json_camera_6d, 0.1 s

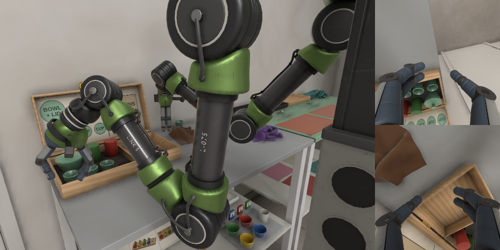R -91 -1 1016, 1 95 32, 9 32 -94, 61, tips 0 -40 145, 12 39 147, -12 39 146. L -309 123 604, -23 88 42, -90 -3 -43, 50, tips 0 34 145, 12 -32 147, -12 -33 147. Base. Camera 1290, -1 -95 -32
{"right": {"position": [-0.091, -0.001, 1.016], "rotation": [0.996, -0.033, 0.080, 0.086, 0.319, -0.944], "gripper": 0.061, "thumb": [0.000, -0.040, 0.145], "index": [0.012, 0.039, 0.147], "middle": [-0.012, 0.039, 0.146]}, "left": {"position": [-0.309, 0.123, 0.604], "rotation": [0.362, 0.474, -0.802, -0.904, -0.031, -0.427], "gripper": 0.050, "thumb": [0.000, 0.034, 0.145], "index": [0.012, -0.032, 0.147], "middle": [-0.012, -0.033, 0.147]}, "base": [0.000, 0.000, 0.000]}

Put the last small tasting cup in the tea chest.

{"right": {"position": [-0.055, -0.016, 1.061], "rotation": [1.000, -0.005, -0.030, -0.027, 0.325, -0.945], "gripper": 0.062, "thumb": [0.000, -0.040, 0.145], "index": [0.012, 0.039, 0.147], "middle": [-0.012, 0.039, 0.146]}, "left": {"position": [-0.309, 0.123, 0.604], "rotation": [0.362, 0.474, -0.803, -0.904, -0.033, -0.427], "gripper": 0.049, "thumb": [0.000, 0.034, 0.145], "index": [0.012, -0.033, 0.147], "middle": [-0.012, -0.033, 0.147]}, "base": [0.000, 0.000, 0.000]}
